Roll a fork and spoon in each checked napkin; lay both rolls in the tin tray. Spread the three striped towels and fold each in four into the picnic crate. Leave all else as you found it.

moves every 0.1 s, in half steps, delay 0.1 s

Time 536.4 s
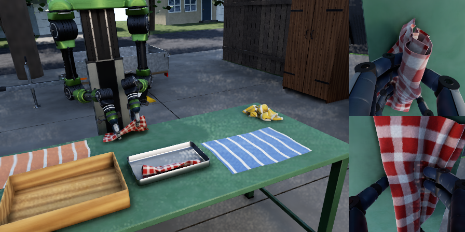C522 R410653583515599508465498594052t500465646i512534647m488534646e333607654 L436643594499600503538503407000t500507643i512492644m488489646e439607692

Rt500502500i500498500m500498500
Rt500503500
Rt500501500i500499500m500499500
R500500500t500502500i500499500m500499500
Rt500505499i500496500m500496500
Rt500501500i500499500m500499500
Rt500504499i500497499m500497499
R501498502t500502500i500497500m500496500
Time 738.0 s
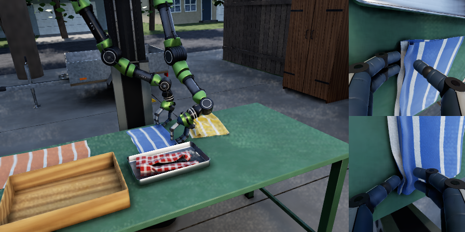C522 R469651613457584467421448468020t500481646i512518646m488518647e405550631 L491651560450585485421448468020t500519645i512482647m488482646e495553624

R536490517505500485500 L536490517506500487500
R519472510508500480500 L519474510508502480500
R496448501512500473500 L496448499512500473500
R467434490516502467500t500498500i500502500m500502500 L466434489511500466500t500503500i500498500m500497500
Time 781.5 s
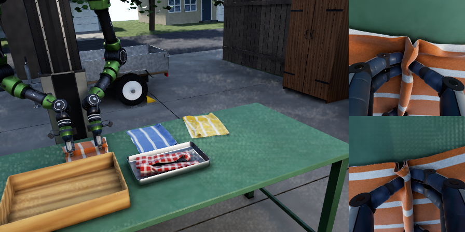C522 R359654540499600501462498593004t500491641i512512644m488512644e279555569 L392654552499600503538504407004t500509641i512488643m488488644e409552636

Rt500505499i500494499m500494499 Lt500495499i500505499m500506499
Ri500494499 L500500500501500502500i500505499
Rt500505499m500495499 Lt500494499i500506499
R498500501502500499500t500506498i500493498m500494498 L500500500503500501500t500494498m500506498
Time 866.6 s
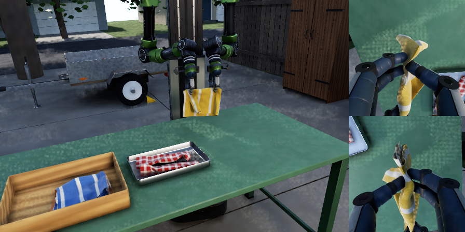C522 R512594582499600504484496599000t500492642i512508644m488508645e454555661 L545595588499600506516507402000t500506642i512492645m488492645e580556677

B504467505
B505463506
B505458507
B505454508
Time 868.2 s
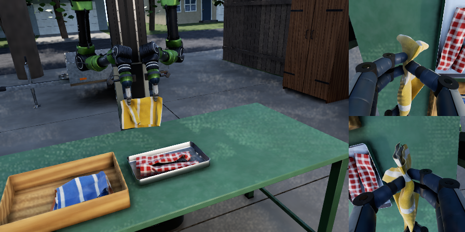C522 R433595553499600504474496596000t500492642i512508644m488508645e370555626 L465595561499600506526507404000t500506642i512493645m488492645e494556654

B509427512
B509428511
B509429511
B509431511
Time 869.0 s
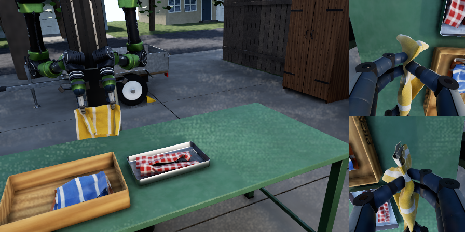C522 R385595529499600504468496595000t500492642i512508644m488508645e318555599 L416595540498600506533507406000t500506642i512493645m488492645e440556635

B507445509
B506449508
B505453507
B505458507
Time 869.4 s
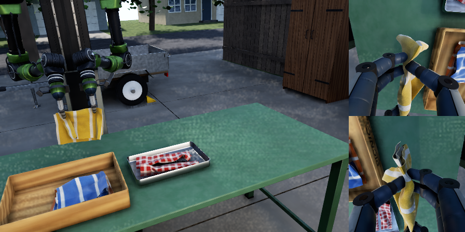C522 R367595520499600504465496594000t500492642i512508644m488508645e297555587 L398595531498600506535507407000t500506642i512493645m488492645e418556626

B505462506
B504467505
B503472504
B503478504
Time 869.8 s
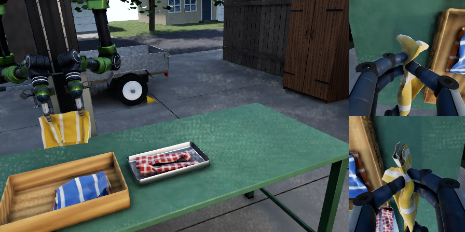C522 R355595513499600504464496593000t500492642i512508644m488508645e283555579 L386595525498600506536507407000t500506642i512493645m488492645e404556620

B502483503
B501489502
B500494501
hold
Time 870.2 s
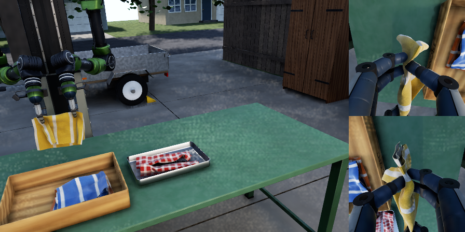C522 R350595510499600504463496593000t500492642i512508644m488508645e277555574 L381595522498600506537507407000t500506642i512493645m488492645e397556617

hold
hold
hold
hold
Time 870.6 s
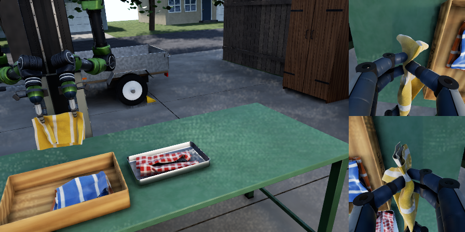C522 R351595511499600504463496593000t500492642i512508644m488508645e276555574 L381595523498600506537507407000t500506642i512493645m488492645e396556617

hold
R502498493 L502498493
R508498480 L506498481
R515498459 L515500459497500499500
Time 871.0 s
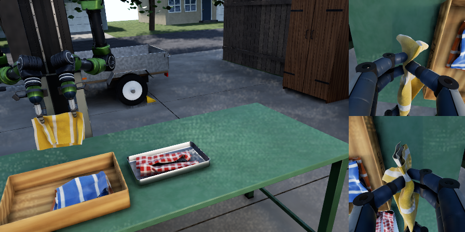C522 R351595510499600504463496593000t500492642i512508644m488508645e277555574 L381594522498600506537507407000t500506642i512493645m488492645e396556617

R522500437497500499500 L521500440496500499500
R526500423496500499500 L527500425495500498500
R528500418495498498500 L529498420495500498500
R529498420495498498500 L528498418492500496500
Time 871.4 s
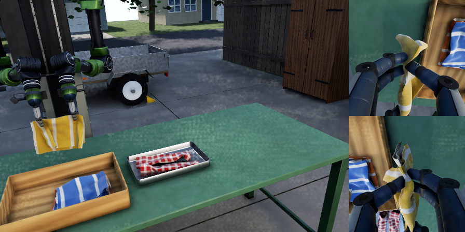C522 R354595500499600503463497593000t500492642i512508644m488508645e283556570 L385595512498600504537505407000t500506642i512493645m488492645e394557610

R529498420493500498500 L527498420492500496500
R528498422492500496500 L528498422490498497500
R530498422490500497500 L528498422490498497500
R530498422490500497500 L530498422490500497500
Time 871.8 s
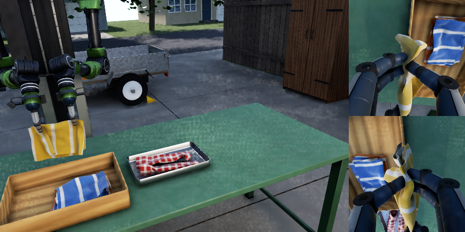C522 R359595486500600500462500593000t500492642i512508644m488508645e292557563 L389595498500600501538501407000t500506642i512493645m488492645e393557599

R530498422490500497500 L530500422490500495500
R530498422490500497500 L530500424490500495500
R532500423490500495500 L530500424488500496500
R534500422490500495500 L532500421488500496500
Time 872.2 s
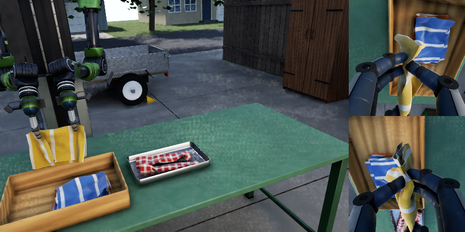C522 R364595472502600495462505592000t500492642i512508644m488508645e299556555 L394595485502600496538495408000t500506642i512493645m488492645e392556590

R533504420490500495500 L533502420488500496500
R533506418487500494500 L535506418487500494500
R534510416485500495500 L535510418487500494500
R533514418483500493500 L535514418485500495500
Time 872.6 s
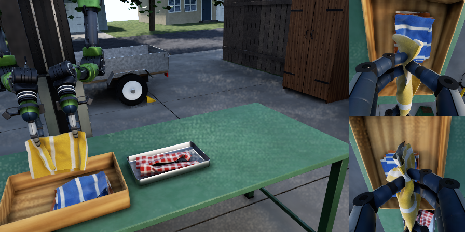C522 R370596459505599489463511592000t500492642i512508644m488508645e305554547 L400596471505599489537488408000t500506642i512493645m488492645e393554580

R533516420483500493500 L532516421483500493500
R530520428483500493500 L531518425481500494500
R529520432482500491500 L527522433480500492500
R524526441480500492500 L524526443478500491500
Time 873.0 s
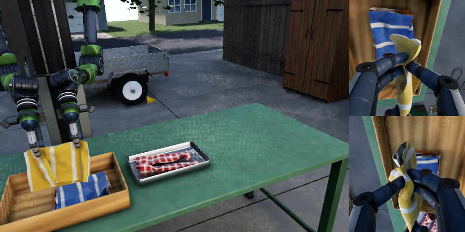C522 R376599445508598481463521591000t500492642i512508644m488508645e310552540 L405599457508598481537479409000t500506642i512493645m488492645e393551571

R520532448478500491500 L521532450475500490500
R516546456473500490500 L519542457471500489500
R515552463473500488500 L515548465468500488500
R510550475475500490500 L510544475473500488500
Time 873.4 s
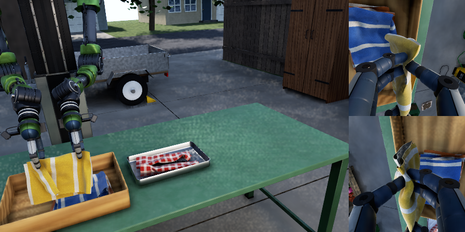C522 R379605435512594468465534587000t500492642i512508644m488508645e313550536 L410605448514594467536465414000t500506642i512493645m488492645e394549568

R508538487482498491500 L504534486480502490500m500509496
R505522496 L500518494487502494500
hold
hold
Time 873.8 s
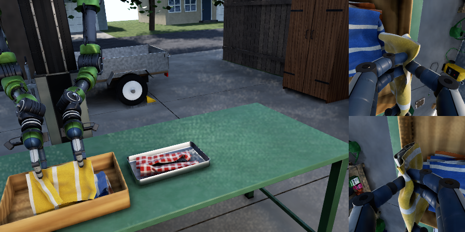C522 R381611432517590460466543583000t500492642i512508644m488508645e313550536 L411610445518589457533453418000t500506642i512493645m488492645e394549568

hold
hold
hold
R498498501
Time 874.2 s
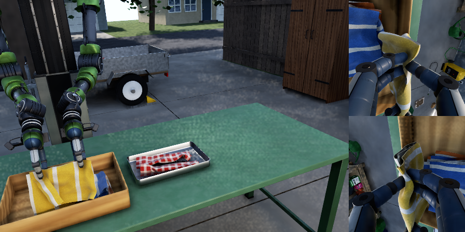C522 R381611432517590460466544583000t500492642i512508644m488508645e313550536 L411610445518588456533453418000t500506642i512493645m488492645e394549568

hold
L499496503
hold
hold
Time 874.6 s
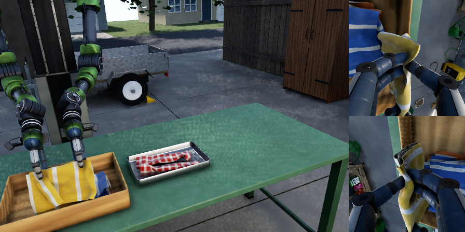C522 R381611432517590460466544583000t500492642i512508644m488508645e313550536 L411610445518588456533453418000t500506642i512493645m488492645e394549568

hold
hold
hold
hold
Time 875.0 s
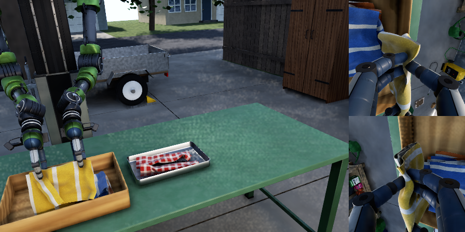C522 R381611432517590460466544583000t500492642i512508644m488508645e313550536 L410610445518588456533453418000t500506642i512493645m488492645e394549568

hold
hold
hold
R497518503493502498500 L499516504493500498500
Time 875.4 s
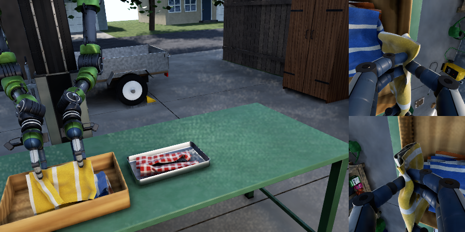C522 R381611432517590460466544583000t500492642i512508644m488508645e313550536 L411610445518588456533453418000t500506642i512493645m488492645e394549568

R498538505488500496500 L498532507488500496500
R496550514487500494500 L496542512488500496500
R495546521490498495500 L491536518490500497500
R489538534492500496500 L485526531493500498500
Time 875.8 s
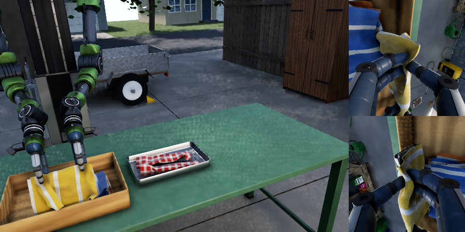C522 R381617433518587455467549581000t500492642i512508644m488508645e313550537 L410615445520585452532448421000t500506642i512493645m488492645e393550569

R482532545 L482520545495500498500
R480528552 L480516552
R478526552 L479516554
R478526552 L480516552
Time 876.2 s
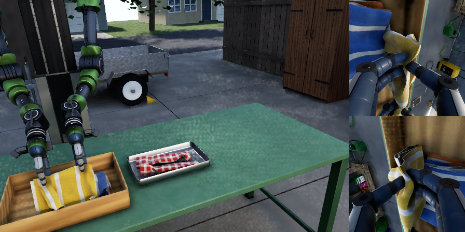C522 R378623440519586453468551580000t500492642i512508644m488508645e310552541 L408619452521584450532446422000t500506642i512493645m488492645e393552574

R481524547 L481518547
R485518535 L486512532
L491508518
hold
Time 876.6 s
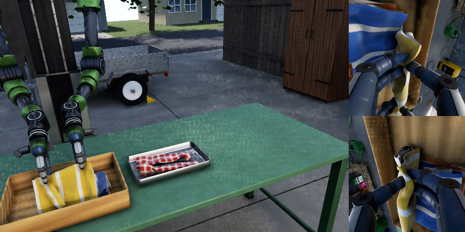C522 R375627447519586452468551580000t500492642i512508644m488508645e306554547 L405621459521584450532446422000t500506642i512493645m488492645e392554581

hold
L501498502
hold
hold
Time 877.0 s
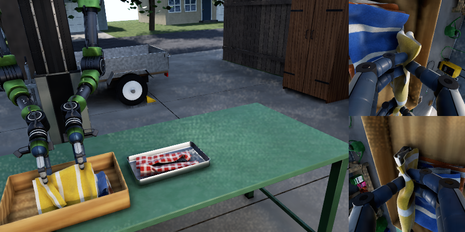C522 R375627447519586453468551580000t500492642i512508644m488508645e306554547 L405622459521584450532446422000t500506642i512493645m488492645e392554582

hold
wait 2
R495502515 L495504515
R489506529 L488512527503500501500
R482514545503500501500 L484522539505500502500
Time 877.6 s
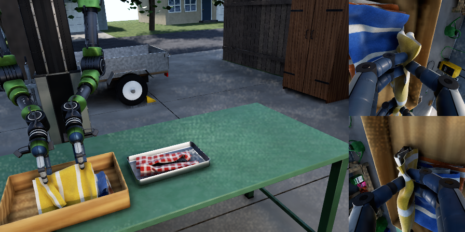C522 R375627448519586453468551580000t500492642i512508644m488508645e306554547 L404622460521584450532446422000t500506642i512493645m488492645e392554582

R477522550505500502500 L482528545508500504500
R479530550508500504500 L482536546510500505500
R481540547510500505500 L481544543512500504500
R486548539512500504500 L484552539515500505500
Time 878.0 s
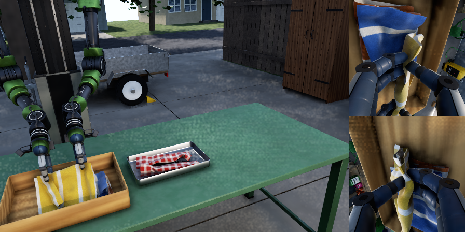C522 R371631455518587455467548581000t500492642i512508644m488508645e302556552 L402627467519587454533450420000t500506642i512493645m488492645e392555586

R487554534513500506500 L485556535515500505500
R490552525512500504500 L489552529515500505500
R492542520510500505500 L491542522513500506500
R494532513510500503500 L493532517510500505500
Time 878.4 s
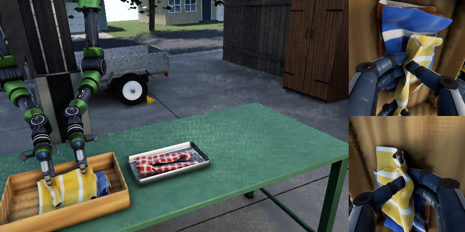C522 R369640461516591461466542584000t500492642i512508644m488508645e302556553 L399636472516591461534458416000t500506642i512493645m488492645e392555587

R497524510 L496524512508500504500
R498516505505500502500 L496516508
R499510503 L498510505503500501500
R499504503
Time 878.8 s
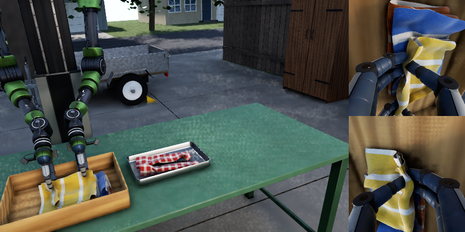C522 R369644462514592465465538586000t500492642i512508644m488508645e303555551 L399641474515592465535462414000t500506642i512493645m488492645e391555585

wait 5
Lt500493497i500507497m500507497
Lt500494498i500506498m500506498
R499500503t500507497i500494498m500493497 Lt500496498i500505498m500505498
R499502504t500502500i500498500m500498499 L499498504t500501501i500500499m500501500
R498502505t500493503i500506502m500506501 L498498505t500509502i500493501m500494501
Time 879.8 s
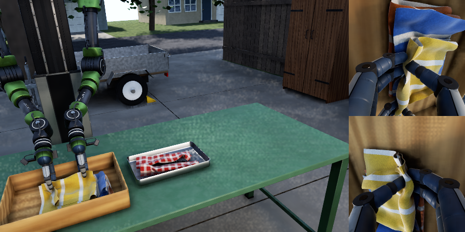C522 R369645462514593465465537586000t500492642i512508645m488508645e304555551 L398641474514593465535462414000t500506643i512493645m488492645e391555585

R498502507t500490503i500508501m500508501 L498500507t500511502i500491501m500492501
R496500508t500489502i500509501m500509501 L498498507t500511502i500491501m500492501
R496500508t500494501i500505501m500505501 L498498507t500506501i500495501
R496498508t500498501 L496498508t500502501
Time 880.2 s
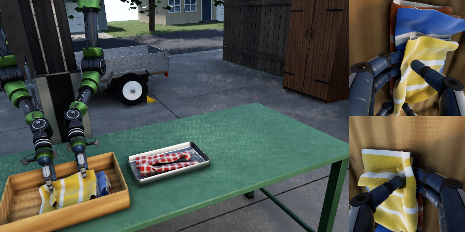C522 R368645463514593465465537586015t500483645i512515646m488515646e303555551 L398641475514593465535462414014t500516645i512485646m488485646e391555585

R497498510 L495500510
R496498512504500501500t500501500 L495500515504500501500
R493500515510500503500 L494500519510500503500
R491498518517500507500 L493498522517500507500
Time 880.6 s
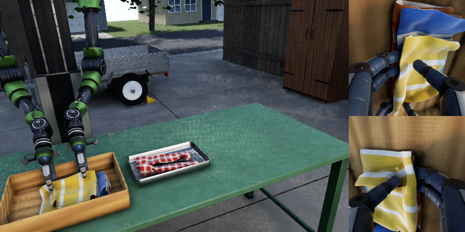C522 R368645464514593466465537586019t500481646i512518647m488517647e303555552 L398641476514593465535463414018t500518646i512483647m488483646e391555587

R491498518522500509500 L491498522522500509500
R493498517525500510500 L492498520525500510500
R496496512525498510500 L495494515525500510500
R498476507525500510500 L496478508525500510500
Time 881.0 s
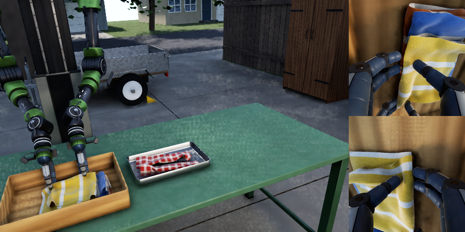C522 R366645467510597476464526590018t500482646i512518647m488517647e302555552 L396641480510596476537474411018t500518646i512483647m488483647e392555587

R501446502522500509500 L498448501523500511500
R503422501522500507500t500498500i500502500m500502500 L499428498520500510500t500502500i500498500m500498500
R500410506520498508500 L498422501518500509500
R497418510515498507500t500496500i500503500m500503500 L498436505515502505500t500504500i500497500m500496500
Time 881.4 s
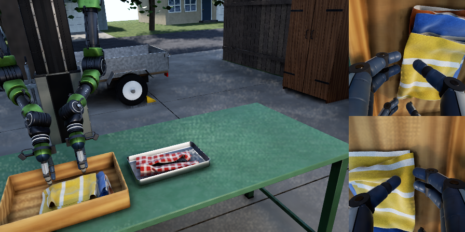C522 R366639467505599489463512592019t500482646i512518647m488518647e303555550 L396635481505599489538488408019t500518646i512482647m488483647e392555585

R496434512510498505500 L496452506512502504500
R497456510507500502500m500502500 L498470505
R498476505
hold
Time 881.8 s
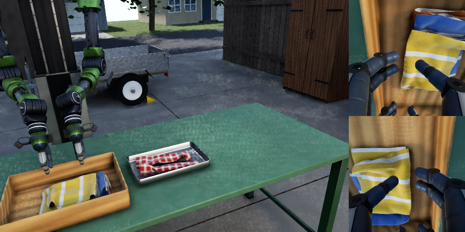C522 R366627469502600496462505592025t500478646i512520647m488520647e302555551 L395626481502600496537496407025t500522646i512480647m488479647e392555585

hold
hold
R501498502
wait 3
Re502512499 L501498502e500512500
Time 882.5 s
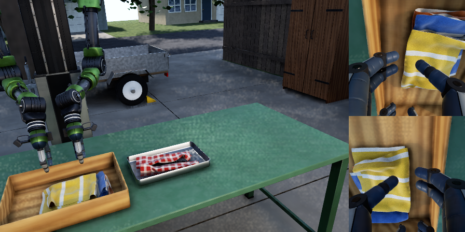C522 R366626469502600497462504593026t500478646i512521647m488521647e302555551 L395626481501600497537496407026t500522646i512479647m488479647e392555585

R499496503e500518500 Le501520502
Re500526500 Le501526502
R499496503e500528500 Le501528502
Re500532500 Le501534502
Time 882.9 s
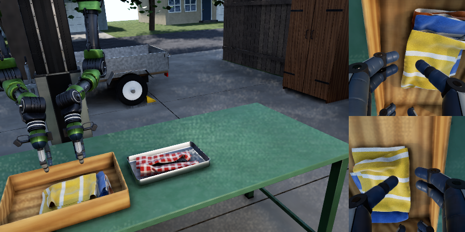C522 R366626469502600497462504593026t500478646i512521647m488521647e302558552 L396626481501600497537496407026t500522646i512479647m488479647e392557585

Re500538500 L499498503e501538502
Re500542500 Le501542502
Re502546499 Le500546500
Re502548499 Le500550500
